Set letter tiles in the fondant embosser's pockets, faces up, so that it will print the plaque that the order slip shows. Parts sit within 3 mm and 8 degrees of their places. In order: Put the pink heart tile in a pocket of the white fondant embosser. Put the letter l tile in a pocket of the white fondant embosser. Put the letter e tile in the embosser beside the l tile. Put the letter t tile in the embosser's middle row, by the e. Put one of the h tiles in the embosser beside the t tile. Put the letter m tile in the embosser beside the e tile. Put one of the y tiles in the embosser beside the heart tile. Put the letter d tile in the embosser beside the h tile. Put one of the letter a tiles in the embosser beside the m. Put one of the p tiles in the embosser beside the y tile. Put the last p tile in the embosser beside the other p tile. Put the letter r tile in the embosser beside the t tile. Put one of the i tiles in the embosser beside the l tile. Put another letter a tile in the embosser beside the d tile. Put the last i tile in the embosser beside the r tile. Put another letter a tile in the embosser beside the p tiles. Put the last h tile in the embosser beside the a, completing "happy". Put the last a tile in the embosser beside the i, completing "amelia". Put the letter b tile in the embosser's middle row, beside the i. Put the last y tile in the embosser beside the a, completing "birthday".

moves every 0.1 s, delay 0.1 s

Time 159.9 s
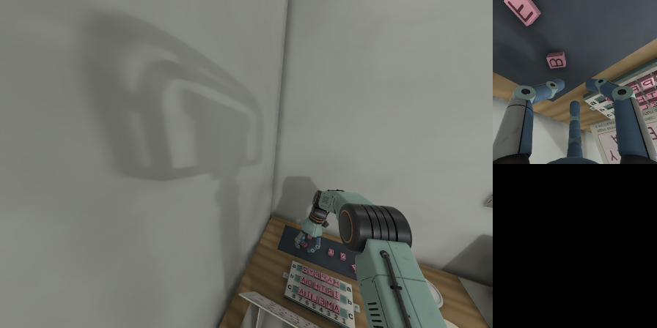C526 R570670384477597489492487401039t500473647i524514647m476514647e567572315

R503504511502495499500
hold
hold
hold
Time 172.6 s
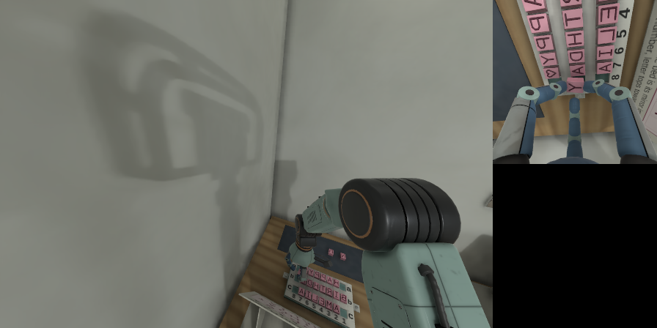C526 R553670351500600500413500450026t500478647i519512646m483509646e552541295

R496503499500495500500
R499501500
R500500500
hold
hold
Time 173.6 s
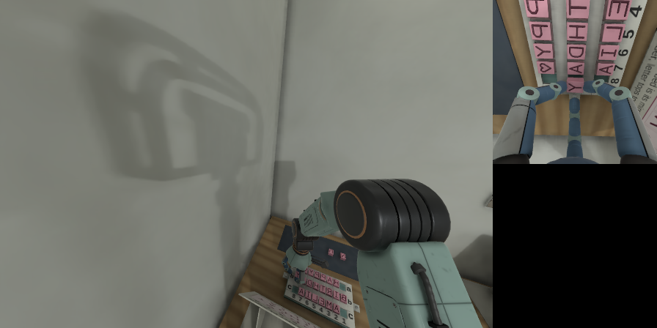C526 R551672351500600501418501442026t500478647i519511646m483509646e550542297

R500505500500500500500
R500504500
R500504500
hold
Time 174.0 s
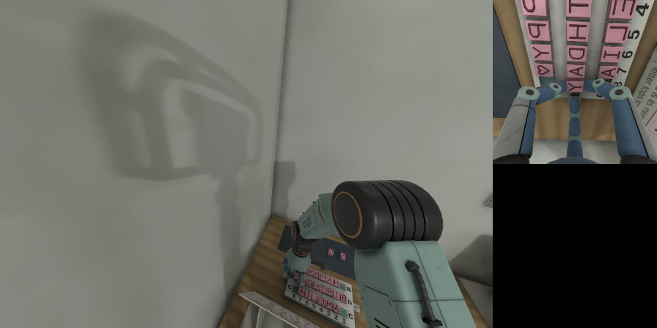C526 R551675351501600501419501442027t500478647i520511646m483509646e550544298

hold
hold
Rt500501500i499499500
Rt500499500i500499500
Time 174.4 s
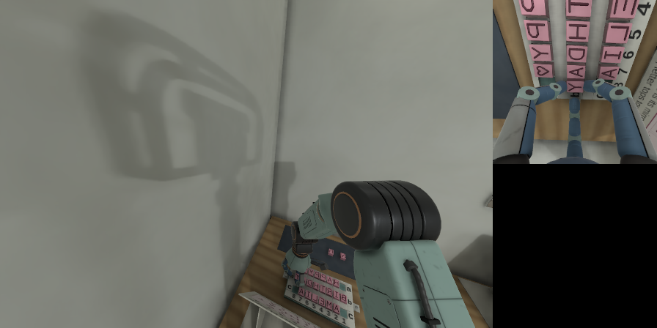C526 R551675351501600501419501442027t500478647i520511646m483509646e550544298

Rt500498500i502501500m498501500
Rt500496500i504502500m496502500
hold
hold
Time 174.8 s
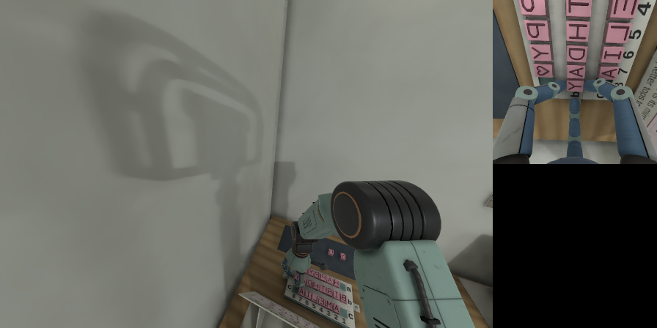C526 R551675351501600501419501442032t500475647i522512646m481510645e550544298

Ri502501500
Ri502501500
hold
R500499499
R500498499
R500495500i499499500m498501500
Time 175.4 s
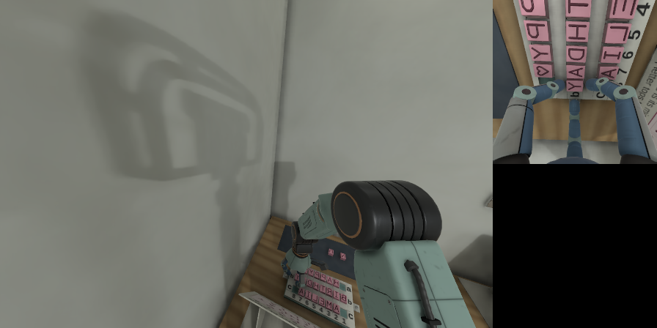C526 R551675351501600501419501442036t500474647i525514646m479511646e550544298

R500491500t500499500m498502501
R500487500i499500501m498502501
R502480500500503500500
R505471500500509500500m499501500
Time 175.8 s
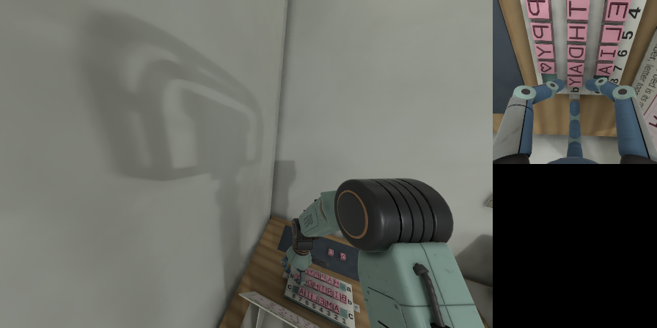C526 R551671351501600501418501442038t500473647i524513646m478513646e550542296

R510463500500520500500
R516458499500532501500
R521456498500541501500
R525458497499547501500
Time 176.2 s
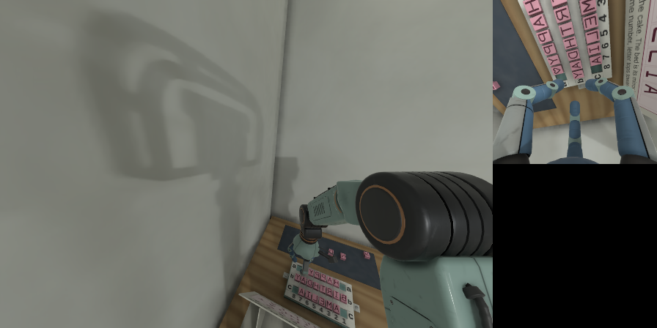C526 R556654350500600502403501475038t500473647i524514647m477513646e552534287

R526465497499549501500
R526475496499549500500
R526485495499547500500
R525493494499545500500
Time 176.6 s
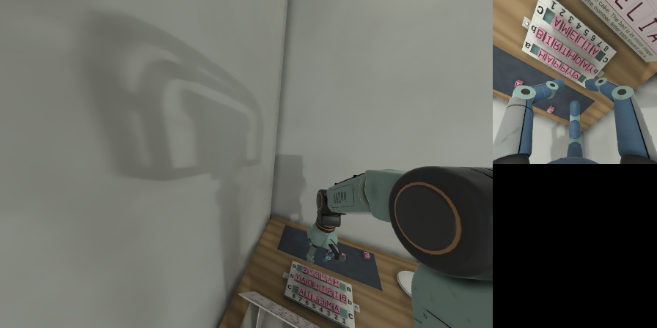C526 R568641348500600501411500546038t500473647i524514647m477513646e555528279

R520499495499537500500
R514501496500525500500
R508501498500514500500
hold
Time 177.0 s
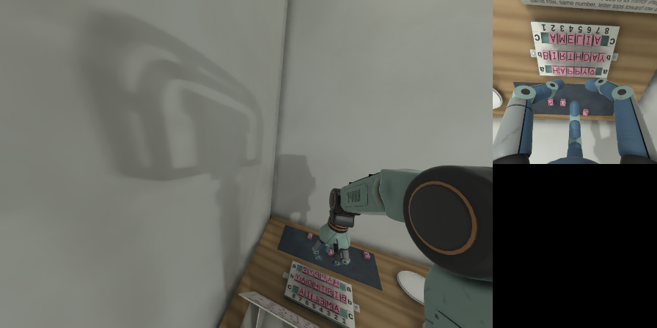C526 R575640346500600500442500582038t500473647i524514647m477513646e558527277

hold
R500500500500500500500
hold
hold
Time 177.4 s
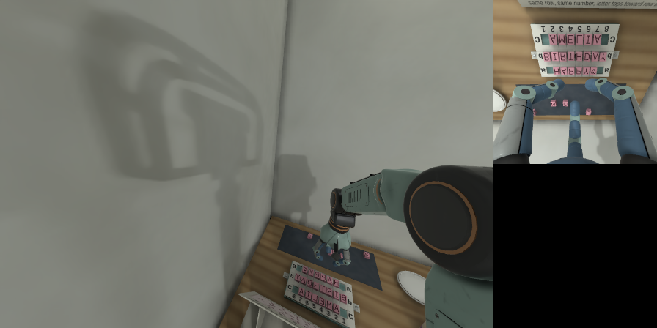C526 R575640346500600500444500583038t500473647i524514647m477513646e559527278

hold
hold
hold
hold
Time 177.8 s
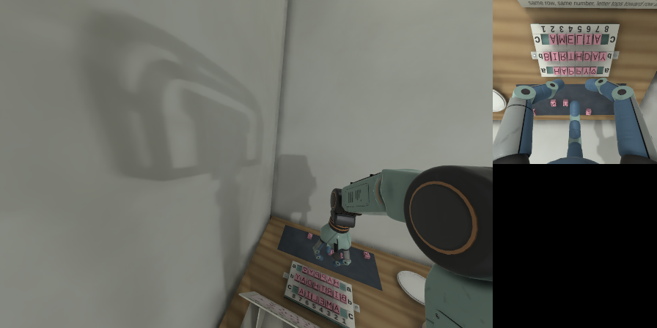C526 R575640346500600500444500583038t500473647i524514647m477513646e559527278

done
